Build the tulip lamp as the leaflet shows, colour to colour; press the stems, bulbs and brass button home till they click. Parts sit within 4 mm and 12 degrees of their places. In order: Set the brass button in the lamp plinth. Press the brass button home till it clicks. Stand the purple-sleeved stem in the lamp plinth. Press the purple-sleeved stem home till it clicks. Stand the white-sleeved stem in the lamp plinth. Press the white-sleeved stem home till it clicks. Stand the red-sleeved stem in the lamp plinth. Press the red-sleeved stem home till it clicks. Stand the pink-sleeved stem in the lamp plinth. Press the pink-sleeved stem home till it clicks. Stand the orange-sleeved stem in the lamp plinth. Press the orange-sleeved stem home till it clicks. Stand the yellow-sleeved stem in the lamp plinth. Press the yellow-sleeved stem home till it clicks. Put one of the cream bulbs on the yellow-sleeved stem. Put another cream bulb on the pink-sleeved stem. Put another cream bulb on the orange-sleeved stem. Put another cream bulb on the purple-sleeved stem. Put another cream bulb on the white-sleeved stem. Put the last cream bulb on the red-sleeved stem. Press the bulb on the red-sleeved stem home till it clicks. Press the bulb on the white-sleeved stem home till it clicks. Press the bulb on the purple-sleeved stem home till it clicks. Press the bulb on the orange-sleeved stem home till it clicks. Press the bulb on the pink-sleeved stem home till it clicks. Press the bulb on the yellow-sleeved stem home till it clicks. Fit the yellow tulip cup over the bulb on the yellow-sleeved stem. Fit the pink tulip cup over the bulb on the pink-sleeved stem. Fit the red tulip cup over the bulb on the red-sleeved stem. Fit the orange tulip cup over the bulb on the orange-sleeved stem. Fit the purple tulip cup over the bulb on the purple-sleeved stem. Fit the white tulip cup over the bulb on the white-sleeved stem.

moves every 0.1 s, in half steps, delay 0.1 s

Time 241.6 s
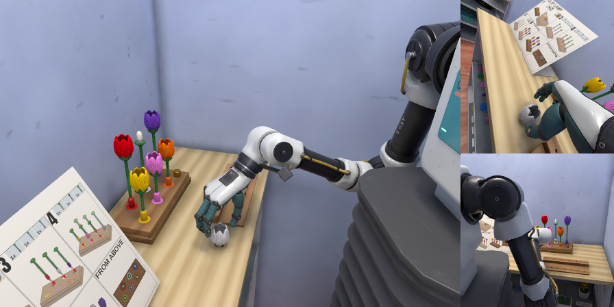C529 R500637407489599492418486445059t515511624i524584625m506584625r490540566l479539560e601613425

R500512497t500499500r500500501l500500501
R498506499l500500501
hold
hold
hold
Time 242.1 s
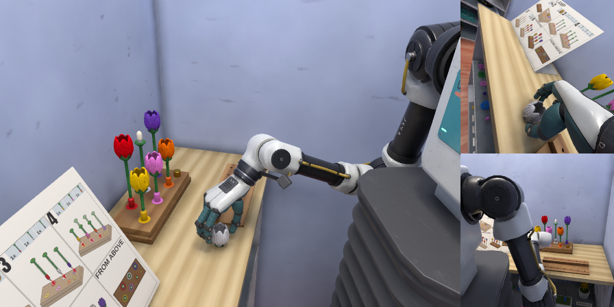C529 R500641407489599492418486445057t515511624i524583625m506583625r490540566l478539560e601613424

Rt500506500i500494500m500494500
Rt500502500i500498500m500498500
Rt500505500i500498500r500500498l501500499
Rt500504500i500495500m500496500r500500499l501500500
Rr500500501
Rt500504500i500495500m500495500r500500501l500500501
Rt499503500i500495500m500495500
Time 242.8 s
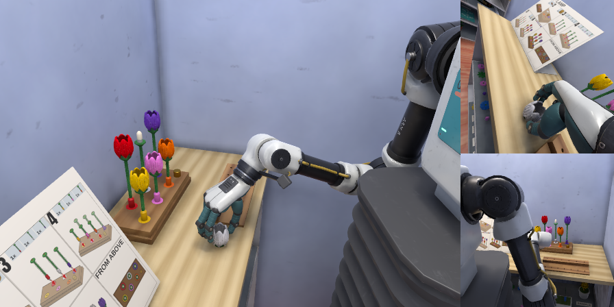C529 R500641407489599493418486445045t516517624i524576626m506577625r490540566l479539559e601613424

Rt499503500m500495500
Rt500501500i500499500m500499500
Rt501503500r500500498l500500498
Rt501505500i499498500m500499500r500500497
R500492497l501500497
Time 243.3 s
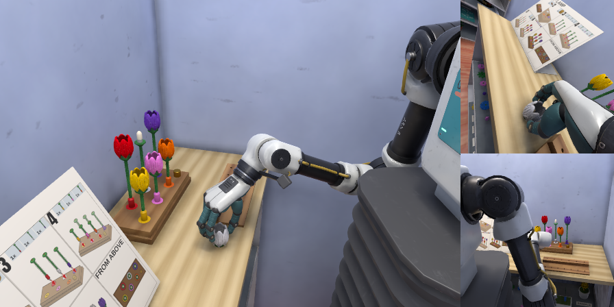C529 R500641407489599492418486445041t515518624i524573626m506574625r490540566l479539560e601613424

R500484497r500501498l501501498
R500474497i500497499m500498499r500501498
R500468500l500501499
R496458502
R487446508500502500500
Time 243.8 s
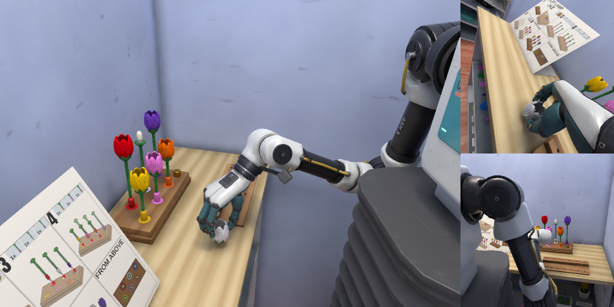C529 R500637407488599493418486445039t515519625i524572625m506573625r490541562l479540556e601613425

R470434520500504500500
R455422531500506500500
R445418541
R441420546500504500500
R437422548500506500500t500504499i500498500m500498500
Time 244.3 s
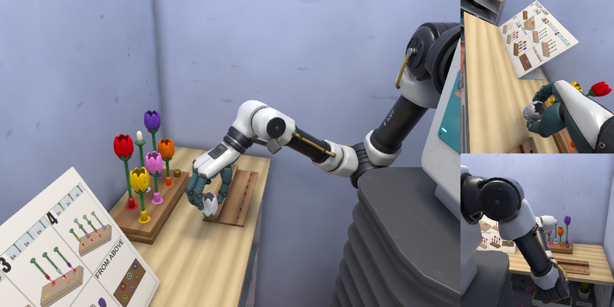C529 R492620413488599493416486448038t515520625i524572625m506573625r490541562l479540556e589608436

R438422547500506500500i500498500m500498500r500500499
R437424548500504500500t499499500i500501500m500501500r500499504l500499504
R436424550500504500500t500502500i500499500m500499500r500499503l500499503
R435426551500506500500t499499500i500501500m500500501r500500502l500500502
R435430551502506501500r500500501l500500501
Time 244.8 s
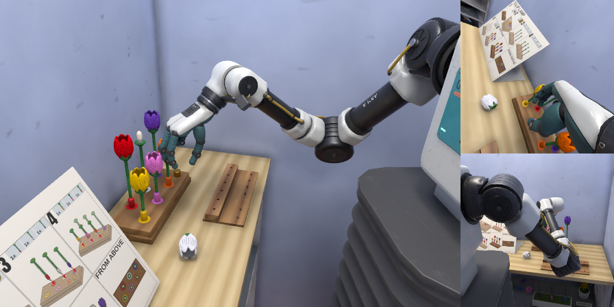C529 R475601426488599493414486451033t515523624i524570625m506572625r490540565l479539559e569597448

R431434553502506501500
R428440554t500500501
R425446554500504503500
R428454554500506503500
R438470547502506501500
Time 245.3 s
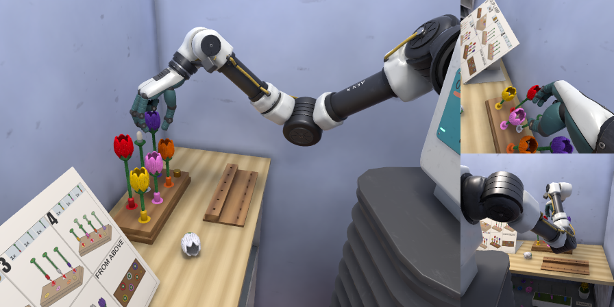C529 R457586440488599493412486455033t515523625i524570625m506571626r490540566l478539560e549584447

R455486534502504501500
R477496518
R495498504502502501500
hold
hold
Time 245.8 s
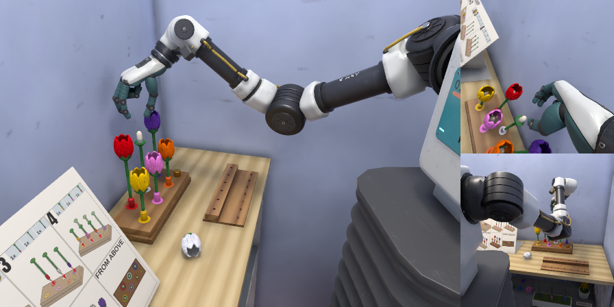C529 R447583448488599494411486457033t515523625i524570625m506571626r490540566l478539560e540577444

R510502497504502501500t500492499i500508500m500507499
R522508497509502502500t500485499i500516500m500515499
R544520495519504504500t500486500m500514500
R560530492528508506500t500491500
R574538490532510506500i500502500
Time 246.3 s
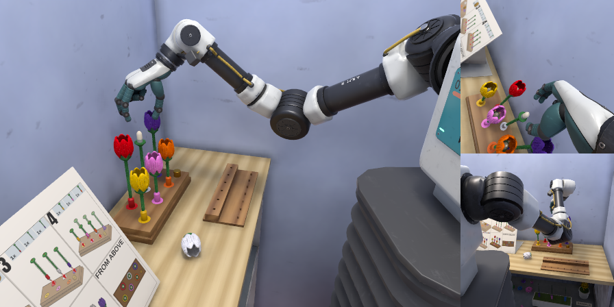C529 R451585448486599501410488458058t515511624i524584625m506583625r490540566l478539560e545581444

R580544489535510506500
R580548492537510507500
R580550492537510507500
R578552495537510507500
R579558501537510507500
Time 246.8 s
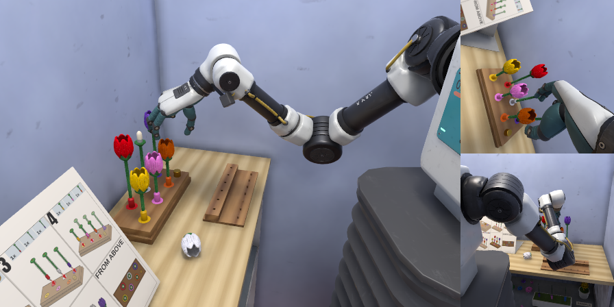C529 R470597448481593532407493464063t515508624i524586625m506586626r490540566l478539560e565598443

R572560506535512506500
R570564509536512504500
R563562512536512504500
R557558514532512504500
R540542510523508502500
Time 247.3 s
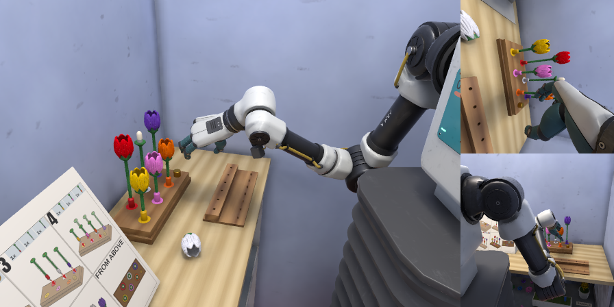C529 R488612451480577561404498472063t515508624i524586625m506586626r490540566l478539560e590611430

R525528506516506502500
R510512503
R503504500
hold
hold
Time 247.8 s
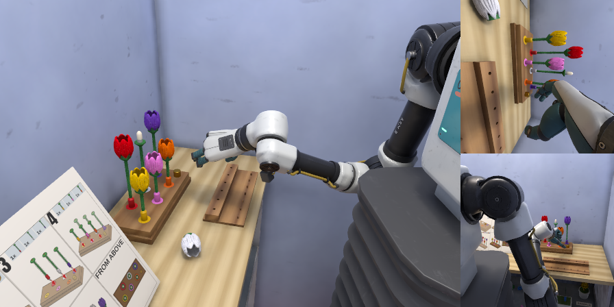C529 R494619453482568571403499476063t515508624i524586625m506586626r490540566l478539560e599613425

hold
B500501500
B501508502
B503521505
B506536509
B507548512
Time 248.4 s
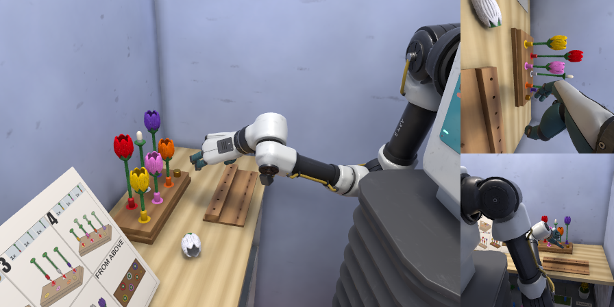C529 R493619448481569570403499475063t515508624i524586625m506586626r490540566l478539560e598613420

B508556514
B509559514
B509557514
B507551513
B506541511
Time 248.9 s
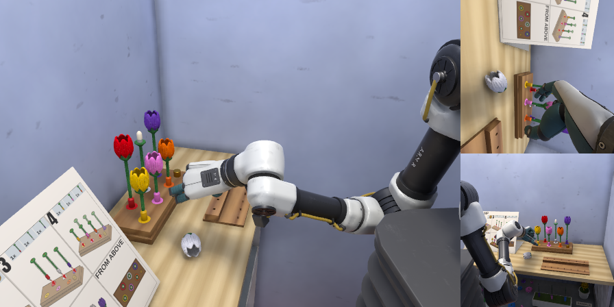C529 R485619410478568570405500470063t515508624i524586625m506586626r490540566l478539560e592613391

B504529507
B502514503
hold
hold
hold
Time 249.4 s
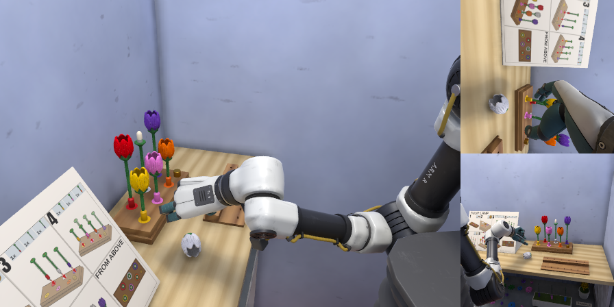C529 R483619398477568569405499468063t515508624i524586625m506586626r490540566l478539560e590612379

R501496496
hold
hold
hold
hold
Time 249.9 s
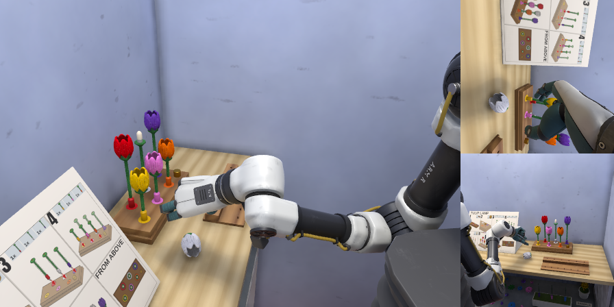C529 R483619398477568569405499468063t515508624i524586625m506586626r490540566l478539560e590613378

R500504500496500499500
R500512500492500497500
R500526500485500494500
R500538500479500492500
R499546502474500491500
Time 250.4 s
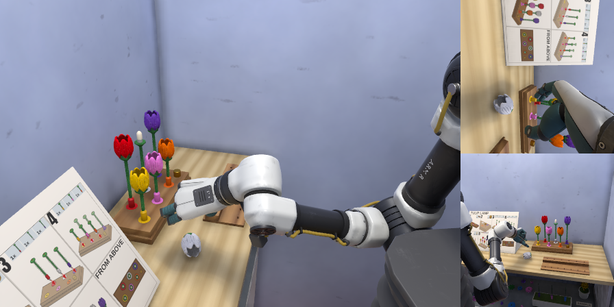C529 R483623399479574564405500468063t515508624i524586625m506586626r490540566l478539560e590612381

R499548502476500492500
R500538500482500494500
R500524500488500496500
R500510497494500498500
hold
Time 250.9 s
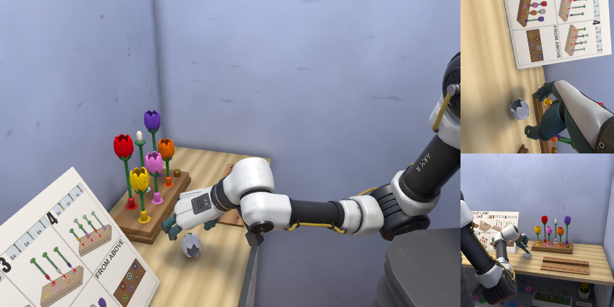C529 R483633399483585551405500469063t515508624i524586625m506586626r490540566l478539560e591609389

hold
hold
R500512497500498500500
R498528496
R500536497500498500500
R500534497500498500500
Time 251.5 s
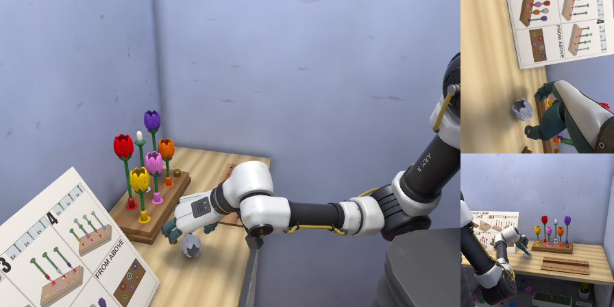C529 R483636398483585550405500468063t515508624i524586625m506586626r490540566l478539560e591609388

R500528497
R500520497
R501510498
hold
hold
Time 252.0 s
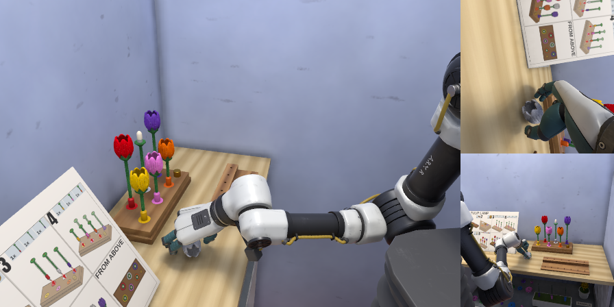C529 R483643398483585550406500467063t515508624i524586625m506586626r490540566l478539560e592610386

hold
Rt500513500i500488500m500488500
hold
Rt500512500i500488500m500488500
Rt500502500i500499500m500498499
Rt501505499i500498500m500498499r500501498l501500498
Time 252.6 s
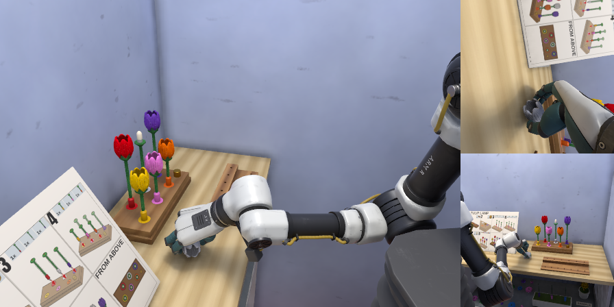C529 R483643398483585550406500467041t515519624i524574625m506575626r490540566l478539560e592610386

Rr500500497
R500494497t500506499i500496499m500496499l501500497
R500486497r500500497
R500478497i499496499r500500497l500500498
R500472497l500500498
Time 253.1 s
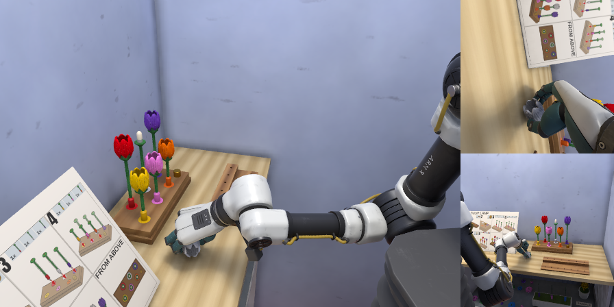C529 R483643398483585550406500467038t515520624i524573625m506573625r490540563l479539557e592610386

R500466500498504503500r500501497l500500498
R500462500494508508500
R499458502489516512500t500505499l500501498
R495450506484522515500
R491442513480526520500r499501499
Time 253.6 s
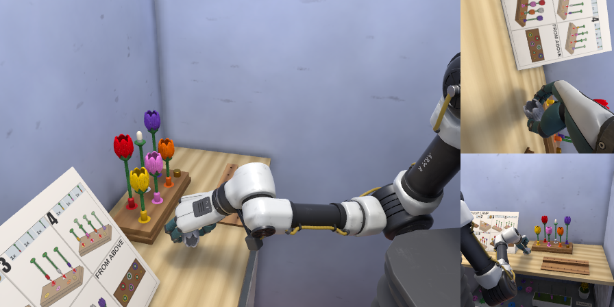C529 R483635398481586547404494473037t515521624i523573625m506572625r491541559l479540554e592609389

R488444516482528521500
R483446520481528523500
R481448523481528523500
R479450525479528522500
R480452527480528520500
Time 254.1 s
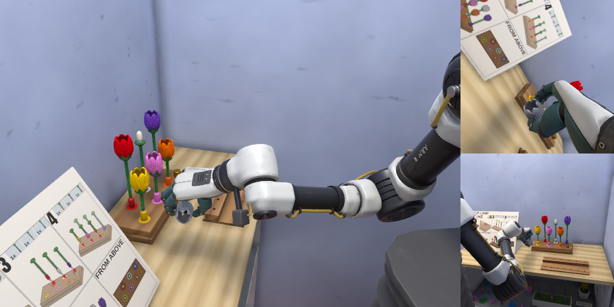C529 R480621403475589537404474499036t515522624i523572625m506572625r490542558l479540553e591604399

R477452531482528521500
R477454531481528523500
R477456531481526523500
R476458532479526522500t500504500m500497500l500501500
R475458534479528522500
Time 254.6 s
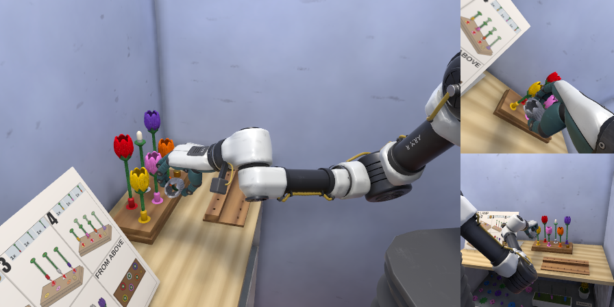C529 R474610411466590528413458527035t515522624i523572625m506572625r490542558l478540553e587599407

R475458534480528520500i500497500
R476458532482528521500t500505499
R476458532481526523500
R478460533481526523500i500497500m500497499
R477460535481526523500
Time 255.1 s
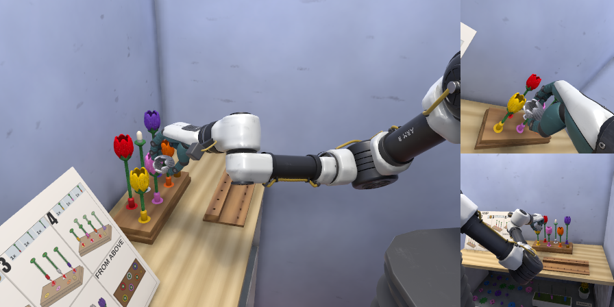C529 R467600419455587521432451554034t515522624i523572625m506571625r490542558l478541553e581594412

R477460535481528523500
R477460535479528522500
R478462533479526522500
R478464533481526523500
R478466533481526523500
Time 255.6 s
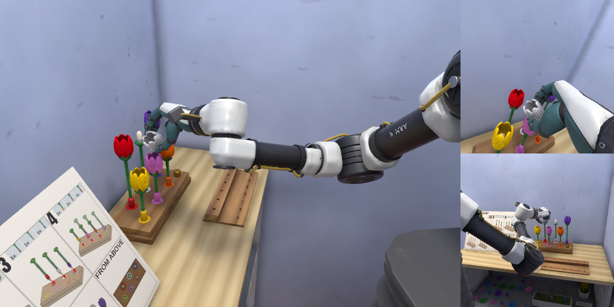C529 R460590429443580517457453577033t515523624i524571625m507571625r490542558l478541553e574592412

R479466532481526523500
R479468532481526523500
R479472532481526523500
R480474530481526523500
R481476529478526523500
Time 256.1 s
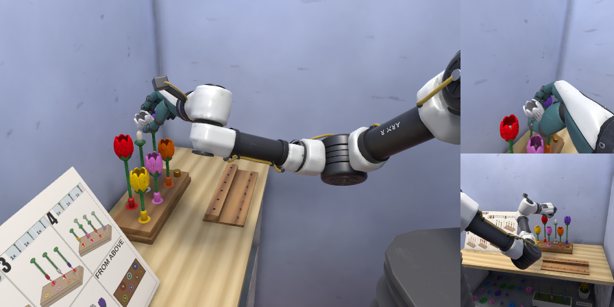C529 R454583438431570518485462591033t515523624i524571625m507571625r490542558l478541553e565592409

R483482527479526522500
R484486525481526523500
R486494522481526523500
R489502519481526523500
R492516514479526522500
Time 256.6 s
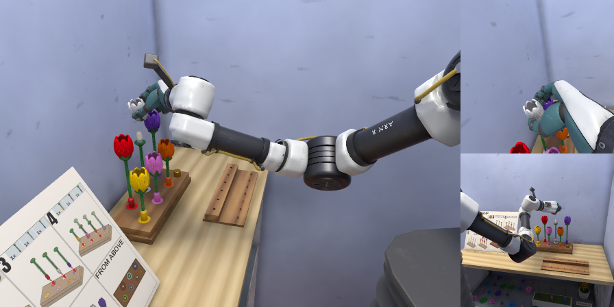C529 R449579445423559523513480597033t515523624i524571625m507570625r490542558l478541553e555591404

R496528509479524522500
R498530503484520518500
R501524498489514512500
R502514497494508505500
hold
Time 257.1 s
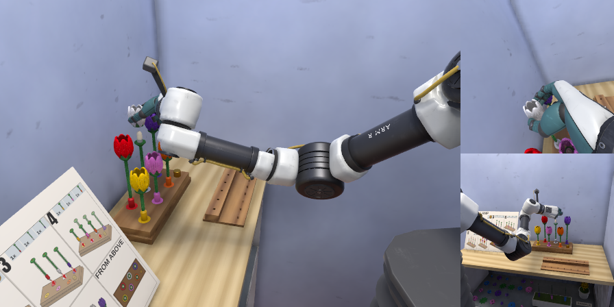C529 R447585448419551529533499594033t515523624i524571625m507570625r490542558l478541553e551592398

hold
hold
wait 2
R504494498
hold
hold
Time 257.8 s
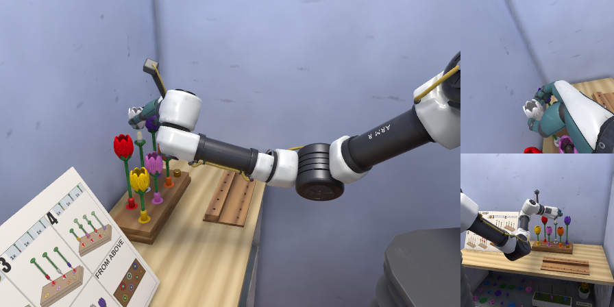C529 R447586448419550530534500594033t515523624i524571625m507570625r490542558l478541553e551593398

hold
R504500498504500501500t501504500
R505502496509500502500t501503500m499498500r500500501
R504506495510500503500l501499501
R502506497509500502500m500499500
R502510497t500503500i500499500r500500501
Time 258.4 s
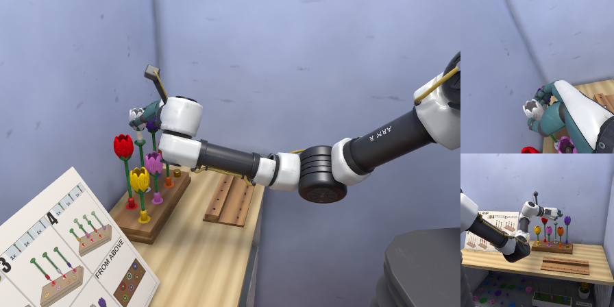C529 R448587448418548532534495594033t515523624i524570625m506570625r490542559l478541554e552594398

R502514497r500500501l500500501
R502518497
R501516498t500502500r500499502
R501508498t500501500i500499500l501499501
Rr500499502l501499502
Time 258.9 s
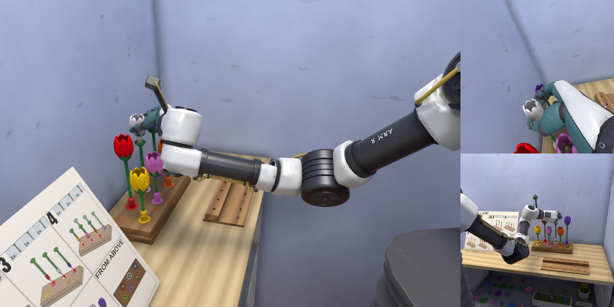C529 R448591448418547533534494594033t516523625i524571625m506571625r490541561l478540555e553595397

Rm499500500
Rt499501499r500500502
Rl500500501
R501496498t499501500
R503490500t499502500i500499500m501499500
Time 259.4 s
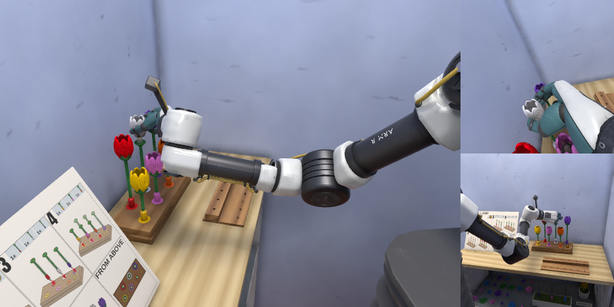C529 R448592448418548533534494594035t515521624i524571626m506571625r490541563l479539557e553595396

R503488500
hold
R501496498
R501500498
R502504497
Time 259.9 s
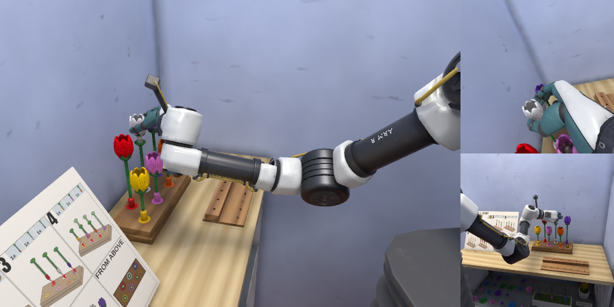C529 R448591448418548533534494594035t515521625i524571626m507571625r490541563l478539557e553595397

R504508498
R504506498t500502500
R501502498
R501498498
hold
